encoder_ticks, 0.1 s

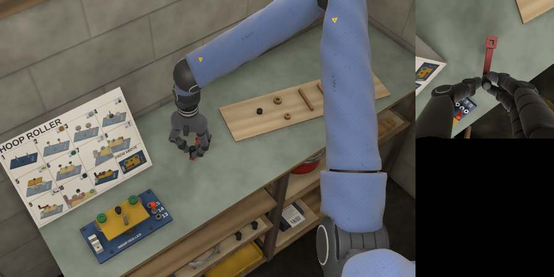R joints 5 128 -36 119 -47 21 -54, 425 -723 143, 0 2 -100, -98 22 1, 8, tips 0 -16 176, 15 13 178, -15 14 178. Torso joints 561. Base. Camera 376 228 1407, 0 -62 -79, -100 2 -2
2100,3508,1643,3405,1517,2287,1434,8,0,-16,176,15,13,178,-15,14,178,561,0,0,2048

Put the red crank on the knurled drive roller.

2042,3486,1765,3407,1479,2292,1583,0,0,1,168,15,1,172,-15,-1,172,562,0,0,2048
